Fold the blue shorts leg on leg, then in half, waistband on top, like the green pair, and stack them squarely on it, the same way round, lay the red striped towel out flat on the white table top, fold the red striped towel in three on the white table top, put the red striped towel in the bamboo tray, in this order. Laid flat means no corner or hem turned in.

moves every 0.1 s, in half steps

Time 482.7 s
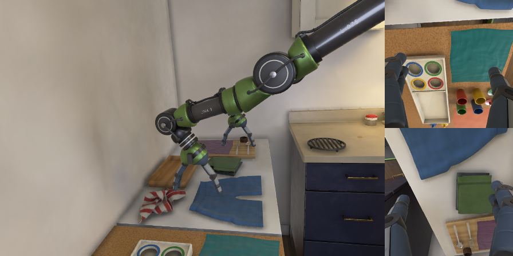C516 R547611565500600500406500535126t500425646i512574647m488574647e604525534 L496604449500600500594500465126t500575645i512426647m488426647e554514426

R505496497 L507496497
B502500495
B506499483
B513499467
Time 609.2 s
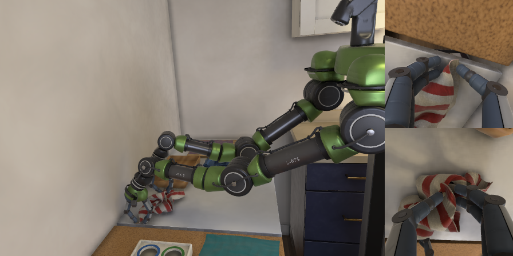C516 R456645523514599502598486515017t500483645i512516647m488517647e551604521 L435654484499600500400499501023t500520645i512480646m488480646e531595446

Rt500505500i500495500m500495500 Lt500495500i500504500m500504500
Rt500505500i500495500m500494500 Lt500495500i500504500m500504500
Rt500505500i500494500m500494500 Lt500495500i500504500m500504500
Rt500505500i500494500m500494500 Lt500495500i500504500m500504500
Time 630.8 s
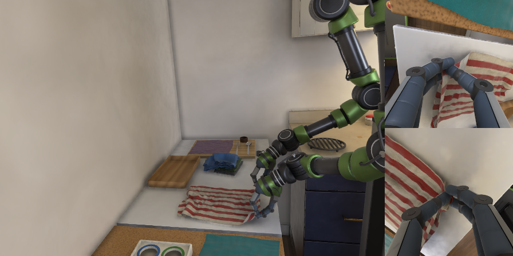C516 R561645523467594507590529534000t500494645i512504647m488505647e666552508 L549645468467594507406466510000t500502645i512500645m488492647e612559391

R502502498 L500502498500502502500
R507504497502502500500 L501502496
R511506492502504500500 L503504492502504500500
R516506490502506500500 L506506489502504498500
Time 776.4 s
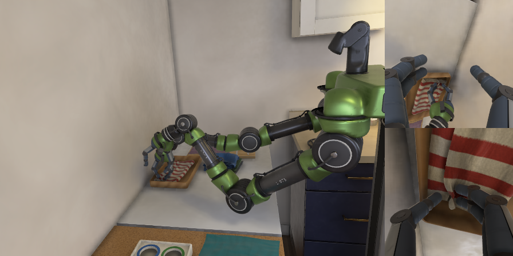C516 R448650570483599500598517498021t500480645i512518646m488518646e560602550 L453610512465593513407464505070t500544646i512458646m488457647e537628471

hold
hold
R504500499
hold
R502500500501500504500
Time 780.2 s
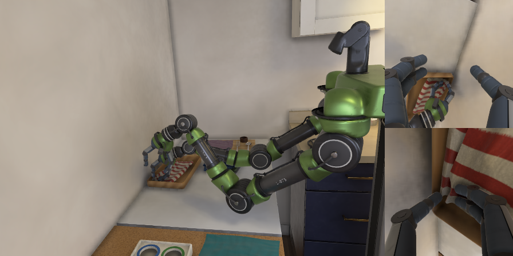C516 R442650570444583502583556498020t500480646i512518646m488517646e571624548 L453610512465593513407464505070t500544646i512458646m488457647e537628471

R506474499500500498500
R508462501499500496500t500501500
R514454502500500488500t500501500
R519446505499500480500
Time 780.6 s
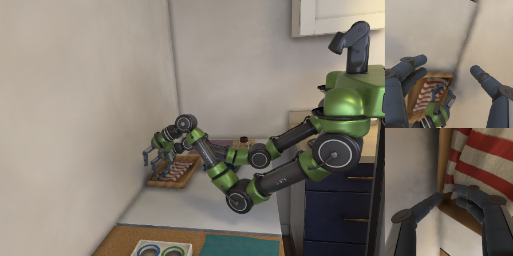C516 R442645570446584501584554498020t500481646i512518646m488518646e570623548 L453610512465593513407464505070t500544646i512458646m488457647e537628471

R527440510500500474500
R534436516499500469500
R532446515498500473500
R524462512
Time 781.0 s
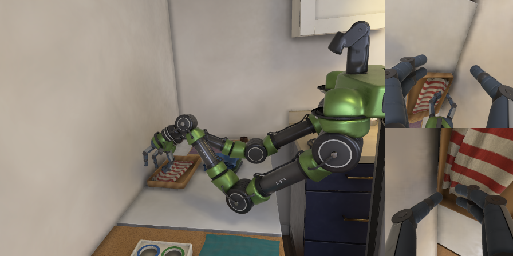C516 R447636572460592501592540498020t500481646i512518646m488518646e567616550 L453610512465593513407464505070t500544646i512458646m488457647e537628471

hold
R508492501501500496500
hold
hold
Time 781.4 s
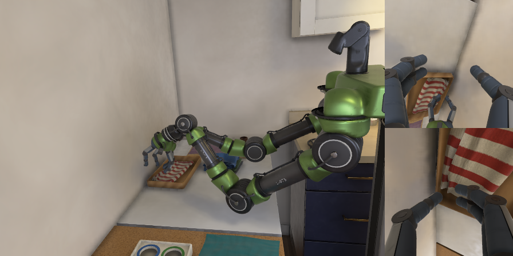C516 R448635573462593501593538498020t500481646i512518646m488518646e566615551 L453610512465593513407464505070t500544646i512458646m488457647e537628471

hold
hold
hold
R500498498
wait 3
R502500498500500498500t500505500i500496500m500496500
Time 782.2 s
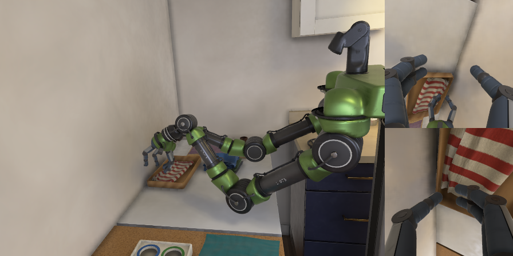C516 R448635573463593501593537498020t500481646i512518646m488518646e566614551 L453610512465593513407464505070t500544646i512458646m488457647e537628471

R505504497t500506500i500495500m500495500
R507508495499502494500t500506500
R509514495499502492500t500506500i500495500m500495500
R511518496500502490500t500506500i500495500m500495500
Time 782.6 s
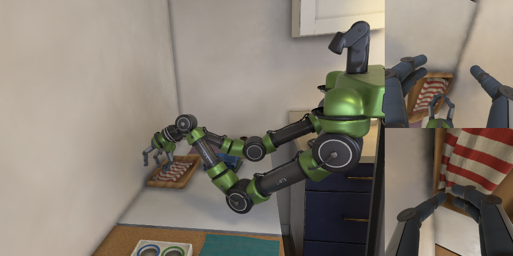C516 R449636572466594501594534497007t500489646i512512647m488513647e565614550 L453610512465593513407464505070t500544646i512458646m488457647e537628471

R511520496500502490500t500506500i500495500m500495500
R511522496500502490500t500505500i500495500m500495500
R509522493500502490500i500495500m500495500
R509524495500500488500i500496500m500495500
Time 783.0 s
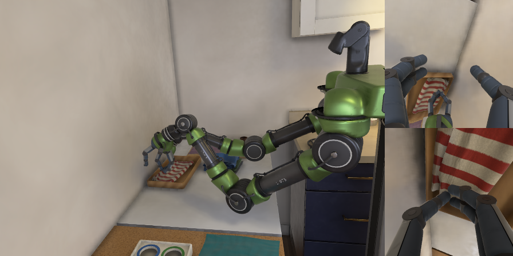C516 R450639572470595501595530496000t500494646i512507647m488508647e565613550 L453610512465593513407464505070t500544646i512458646m488457647e537628471

R507524497500500488500t500508496i500495497m500494497
R506526499t500515492i500489495m500489495
R504526499t500522486i500483491m500484491
R502526498500502498500
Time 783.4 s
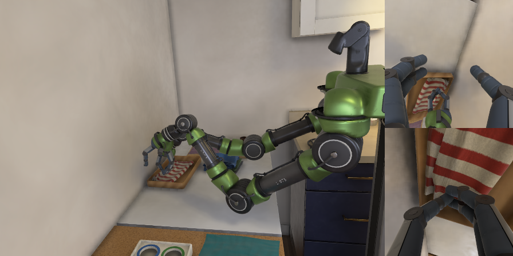C516 R451644571475597501597525496000t500499644i512503645m488504645e564612550 L453610512465593513407464505070t500544646i512458646m488457647e537628471

R502526498t500513493i500489495m500490495
R502526498t500505497i500495498m500496498
R502524498500500500500t500499500i500501500m500501500
R502520498t500498501i500502501m500502501
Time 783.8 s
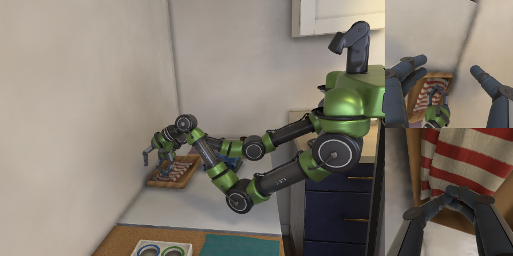C516 R450648571476597501597524496000t500497644i512504646m488505645e564612549 L453610512465593513407464505070t500544646i512458646m488457647e537628471

R504516499t500499500i500501500
R504512501
R504510501
R502506500
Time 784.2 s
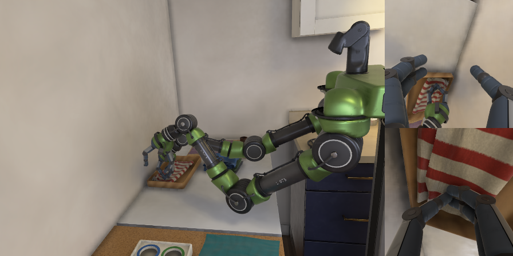C516 R451650571476597501597524496000t500497644i512505646m488505646e565613549 L453610512465593513407464505070t500544646i512458646m488457647e537628471

R502506498
hold
hold
Rm500499500
Rt500507498i500496499m500496499
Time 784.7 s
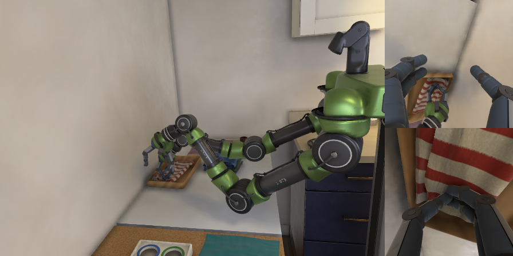C516 R451651571476597501597524496000t500497644i512505646m488505646e565613549 L453610512465593513407464505070t500544646i512458646m488457647e537628471

Rt500517491i500487494m500487494
Rt500526483i500479489m500480489
Rt500525482i500479488m500479488
Rt500524484
Rt500521485
hold
Rt500515489i500486492m500485492
Rt500510493i500490495m500490495
Rt500505496i500494497m500494497
R504500501t500500499i500499499m500499499
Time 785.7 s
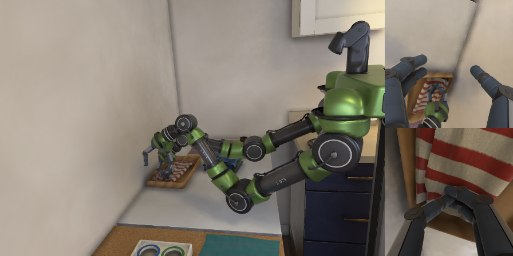C516 R451651571476597501597524496000t500501642i512502645m488502645e565613549 L453610512465593513407464505070t500544646i512458646m488457647e537628471

Rt500495502i500504502m500504502
R504502501t500495502
R502504498t500499501i500501500m500501500
R502504498t500511495i500492496m500492496
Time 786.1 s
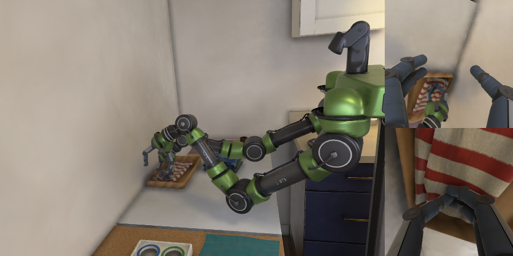C516 R451652571476597501597524496000t500499642i512504645m488504645e565613549 L453610512465593513407464505070t500544646i512458646m488457647e537628471

Rt500521487i500483490m500484490
R504502499t500523485i500480489m500481489
R508500499i500481489
R511498498
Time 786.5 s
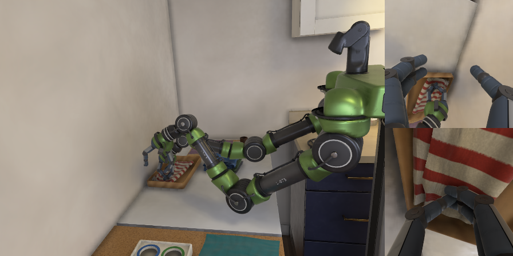C516 R451652571476597501597524496000t500504641i512502644m488502644e565614549 L453610512465593513407464505070t500544646i512458646m488457647e537628471

R514498498
R517498497i500482490m500482490
R519498497
R521500495
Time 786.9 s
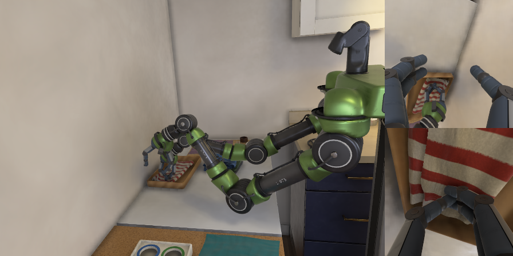C516 R453652571476597501597524496000t500503641i512501644m488502644e567617549 L453610512465593513407464505070t500544646i512458646m488457647e537628471

R521498495t500520486i500482490
R521498495
R521498497
R519498497
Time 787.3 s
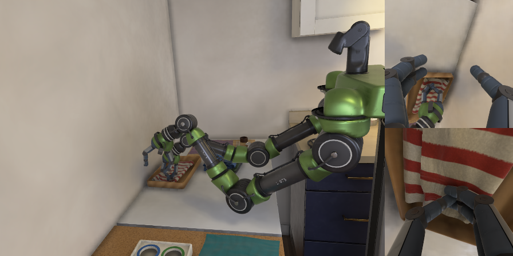C516 R456652570476597501597524496000t500503641i512501644m488502644e569620549 L453610512465593513407464505070t500544646i512458646m488457647e537628471

R517500497
R514498498
R511498498
hold
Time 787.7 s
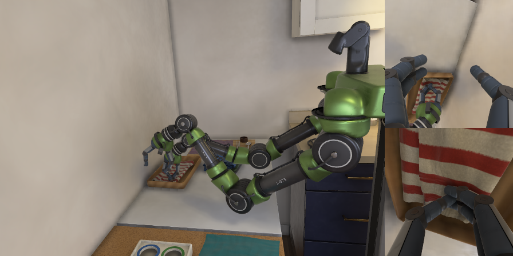C516 R458652570476597501597524496000t500503641i512501644m488502644e570623548 L453610512465593513407464505070t500544646i512458646m488457647e537628471

R506494499
R504490499
R504488499
R502488500
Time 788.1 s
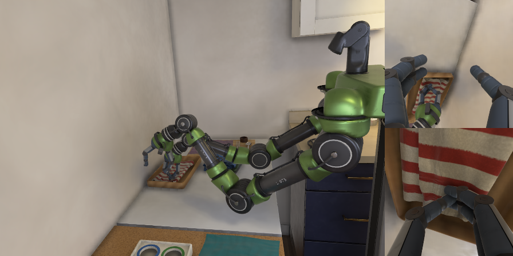C516 R458651570476597501597524496000t500503641i512501644m488502644e570623548 L453610512465593513407464505070t500544646i512458646m488457647e537628471

R502490500
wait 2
Rt500518487
Rt500513491i500487493m500487493
Rt500507495i500492496m500492496
R500498498t500502499i500497499m500497499
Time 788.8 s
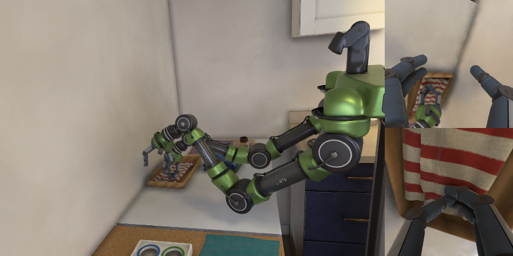C516 R458651570476597501597524496000t500502641i512502644m488502644e570623548 L453610512465593513407464505070t500544646i512458646m488457647e537628471

R497498495t500496501i500502501m500502501
R491498492t500494503i500504502m500504502
R484498489t500495502
R476498488t500495502m500503501
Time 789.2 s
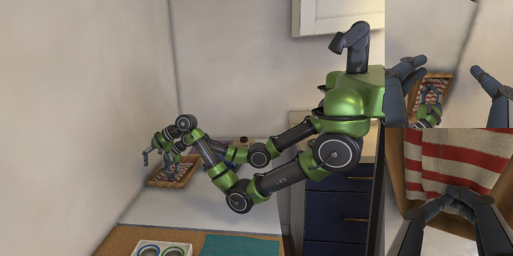C516 R457651569476597501597524496000t500500642i512504646m488504646e569621548 L453610512465593513407464505070t500544646i512458646m488457647e537628471

R472496487
R469498489
R471498493t500504498i500497498m500497498
R474500496t500515491i500488493m500488493
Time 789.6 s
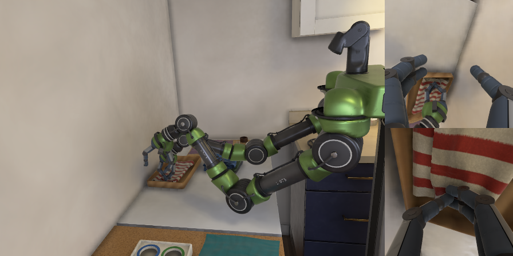C516 R452651568476597501597524496000t500499642i512504646m488504646e566616548 L453610512465593513407464505070t500544646i512458646m488457647e537628471

R478500500t500523485i500481489m500481489
R481502503t500519487m500482490
R487502504t500512492i500488494m500488494
R491504503t500509495i500491496m500491496
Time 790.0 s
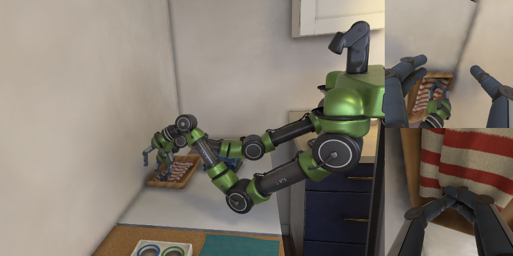C516 R448651568476597501597524496000t500503640i512502644m488502644e563611548 L453610512465593513407464505070t500544646i512458646m488457647e537628471

R496506501t500519487i500483490m500483491
Ri500482490m500483490
R502504500m500482490
R502500500t500519487
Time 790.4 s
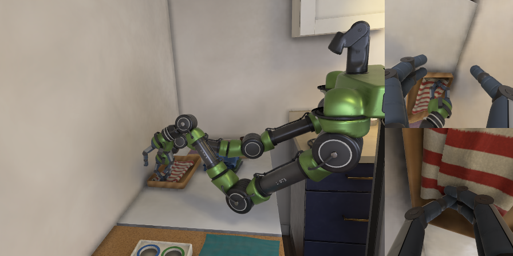C516 R447652568476597501597524496000t500504640i512501644m488502644e562609548 L453610512465593513407464505070t500544646i512458646m488457647e537628471

R504496501
R502492500t500520487i500482490
R502490500
R500490500m500482490
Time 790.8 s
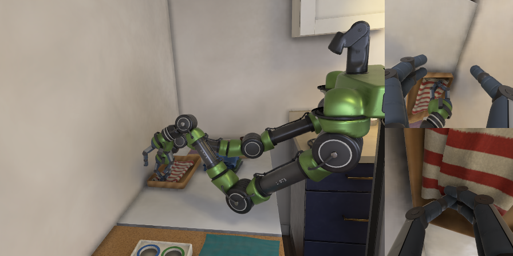C516 R447652568476597501597524496000t500504640i512501644m488502644e562609548 L453610512465593513407464505070t500544646i512458646m488457647e537628471

R496492499
R492494501
R488498502
R488500502
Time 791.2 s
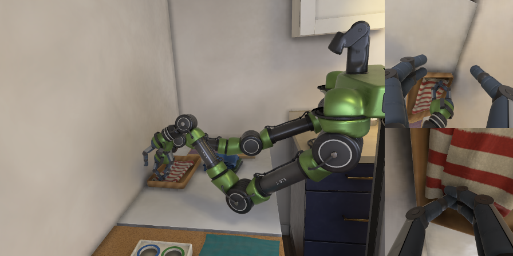C516 R445651569476597501597524496000t500504640i512501644m488502644e561606548 L453610512465593513407464505070t500544646i512458646m488457647e537628471

R491502503
R496504501
R500504500
hold
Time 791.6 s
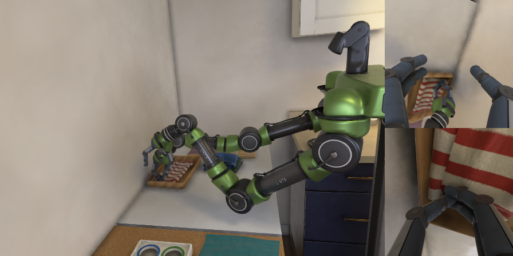C516 R444652569476597501597524496000t500504640i512501644m488502644e559601549 L453610512465593513407464505070t500544646i512458646m488457647e537628471

R504502499
hold
R504494499
R506488499
R506478499
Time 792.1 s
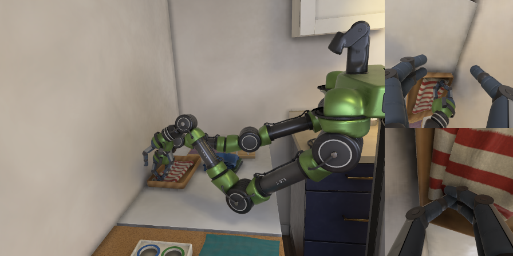C516 R444652569476597501597524496000t500504640i512501644m488502644e559601549 L453610512465593513407464505070t500544646i512458646m488457647e537628471

R510468502
R513456504
R519448507
R526438512
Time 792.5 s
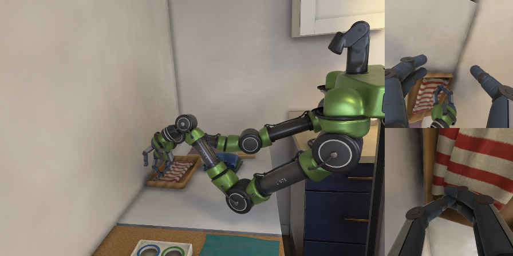C516 R445645570476597501597524496000t500504640i512501644m488502644e560603549 L453610512465593513407464505070t500544646i512458646m488457647e537628471

R534432518
R543432523t500518487m500482490
R544438525t500512491i500487493m500487493
R533456520t500506495i500492496m500492496
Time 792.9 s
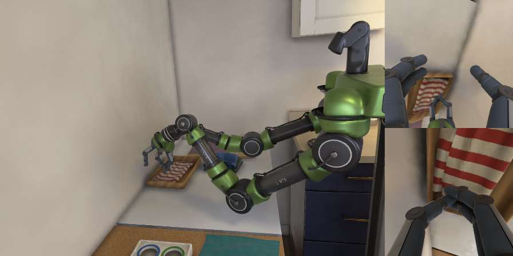C516 R451635573475597501597525496000t500503641i512502644m488502644e563608551 L453610512465593513407464505070t500544646i512458646m488457647e537628471

R520476511t500501499i500497499m500497499
Rt500496502i500502501m500502501
Rt500494503i500504502m500504502
Rt500494502
Rm500503501
Ri500503501
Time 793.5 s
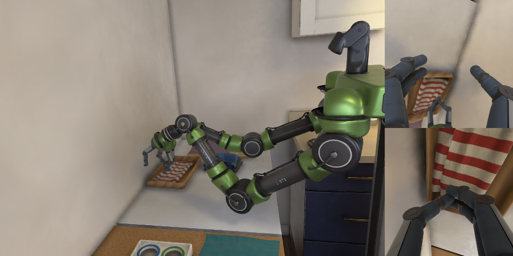C516 R452634574476597501597524496000t500500641i512504646m488504646e563609551 L453610512465593513407464505070t500544646i512458646m488457647e537628471

R502492498t500495502m500503501e498488502 L502492498e498492498
R502484498e498478502 L502484498e498484498
R502472498t500494502e498468502 L502472498e498472498
R504460501m500504501e498456502 L502460498e498462500
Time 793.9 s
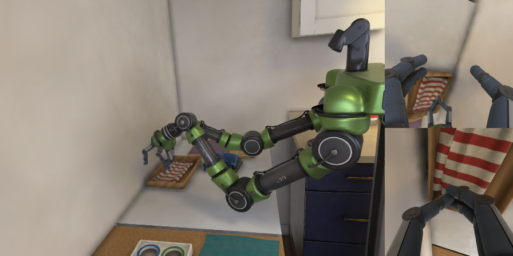C516 R452631574476597501597524496000t500500641i512504646m488504646e563607551 L453607511465593513407464505070t500544646i512458646m488457647e537627471

R504450501e498446502 L502450500e498452500
R504438501i500504501e498438502 L502438500e496442501
R502428498e496432501 L502430500e493434503
R502430498m500500501e496432501 L502432498e496436501
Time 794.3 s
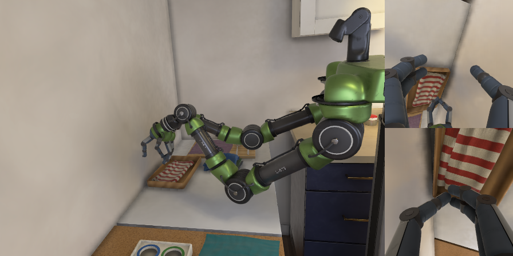C516 R452622574476597501597524496000t500495643i512507647m488508647e563599552 L453598512465593513407464505070t500544646i512458646m488457647e537618472

R502432498t500508496i500493497m500493497e496432501 L502434498e496436501
R502438498t500519489i500484492m500484492e498434502 L502438498e498440500
R502438498t500525483i500478487m500478487e498434502 L502438500e498440500
R502442500t500518489i500483491m500483491e498436502 L502442500e500442500
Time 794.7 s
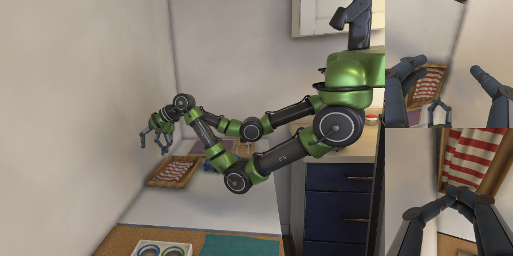C516 R452612574476597501597524496000t500503639i512502644m488502644e563590552 L453588511465593513407464505070t500544646i512458646m488457647e536609472

R504440501t500510495i500490495m500490495e498436502 L502442500e498442500
R504442501t500503498i500495498m500496498e498438502 L502442498e500442498
R504440499t500498501i500500501m500500501e498436502 L502440498e498440500
R502442498t500493503i500504502m500505502e498436502 L504440499e500442498
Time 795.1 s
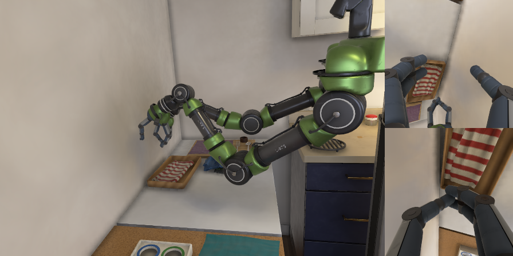C516 R452604574476597501597524496000t500501640i512503645m488503645e563581552 L453580512465593513407464505070t500544646i512458646m488457647e536600472

R502438498i500504502m500504502e498434502 L504440499e498440500
R502440498e498434502 L502440500e498442500
R502440498e498436502 L502442500e498442500
R504444499t500497502e498438502 L502444500e498444500
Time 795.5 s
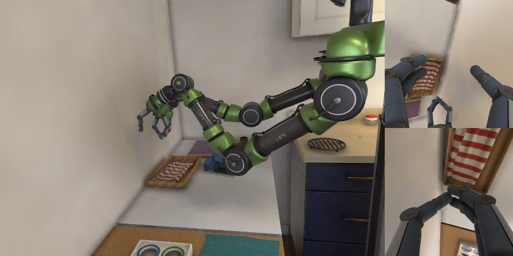C516 R452594574476597501597524496000t500496642i512506647m488507647e563572552 L453570512465593513407464505070t500544646i512458646m488457647e536591472

R504442499t500503499i500496498m500496498e498438502 L502442498e498442500
R504444499t500515492i500487493m500487493e498436502 L502442498e500442498
R502438500t500525484i500479488m500479488e498432502 L502438498e498438500
R502438500t500520488i500483491m500483491e498432502 L502438498e498438500
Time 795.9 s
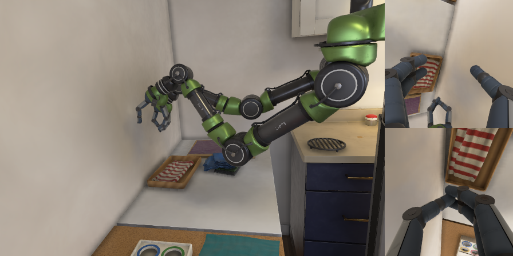C516 R452586574476597501597524496000t500502639i512502644m488502644e563563551 L453562511465593513407464505070t500544646i512458646m488457647e536582472

R502438500t500510494i500490495m500490495e498434502 L504440499e498440500
R504442499t500503498i500495498m500495498e498436502 L504442501e498442500
R504440499t500498501i500500501m500500501e498436502 L502440500e498440500
R504440499t500494503i500504502m500504502e498434502 L502440500e498440500
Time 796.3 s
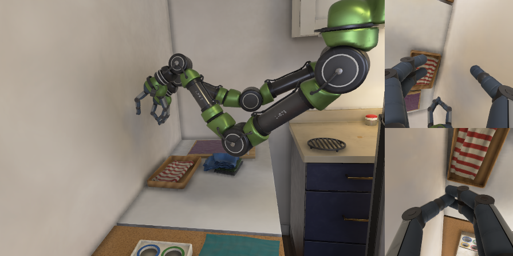C516 R452578574476597501597524496000t500500640i512503645m488503645e563554552 L453554512465593513407464505070t500544646i512458646m488457647e537573472

R504438499t500494503e498432502 L502438498e498438500
R502440498i500503501m500503501e498432502 L502440498e498438498
R502442498e498434502 L502442498e500442498
R502450498e498438502 L502450498e503446496
